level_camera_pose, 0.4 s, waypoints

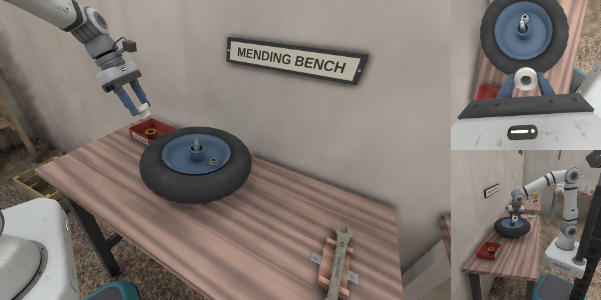R -240 266 580, 43 89 -11, -26 0 -97, 48. Base. Camera 507, 2 58 82, 100 -4 0
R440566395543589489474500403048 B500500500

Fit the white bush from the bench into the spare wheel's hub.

R481571385501600500455501411038
